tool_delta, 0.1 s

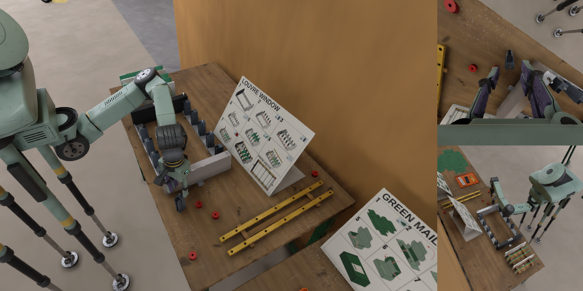R -133 749 512, -1 100 0, -85 -1 53, 42. Base. Camera 871, 0 72 69, 100 0 0

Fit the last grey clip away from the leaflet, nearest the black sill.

R500500503501500500500 B500500500
